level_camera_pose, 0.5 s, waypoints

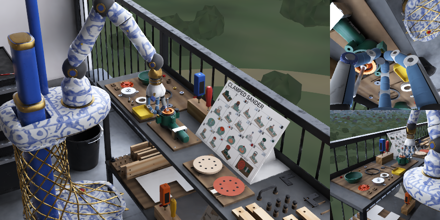R -39 1189 2038, 2 100 1, -80 1 61, 12, tips 0 -17 146, 5 3 145, -16 9 146. Base. Camera 1298, 0 50 86, 100 0 0
R490797759502600501420501561012t500500500i500500500m500500500 B500500500

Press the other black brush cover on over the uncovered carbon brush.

R490800759504600502421502561000t500504498i499499499m505495497
